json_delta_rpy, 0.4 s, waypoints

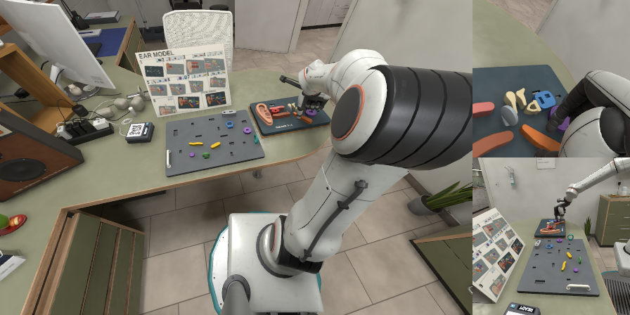R 644 -175 68, 4 -2 -100, 76 -65 4, 15, tips 21 41 176, 22 93 178, 9 62 99, -14 58 88, -31 56 80. Camera 13 155 602, 56 0 -83, 0 -100 0

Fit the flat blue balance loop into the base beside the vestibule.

{"arm": {"position": {"x": -10.7, "y": 82.4, "z": 24.8}, "rotation": {"roll": -0.1, "pitch": 0.5, "yaw": -8.0}, "grip": 0.17, "thumb": {"thumb_x": 0.4, "thumb_y": -4.7, "thumb_z": 0.0}, "index": {"index_x": -0.2, "index_y": 4.4, "index_z": 0.0}, "middle": {"middle_x": -0.2, "middle_y": 0.6, "middle_z": 4.4}, "ring": {"ring_x": 0.2, "ring_y": -0.3, "ring_z": 3.9}, "little": {"little_x": 0.1, "little_y": 0.1, "little_z": 2.6}}}
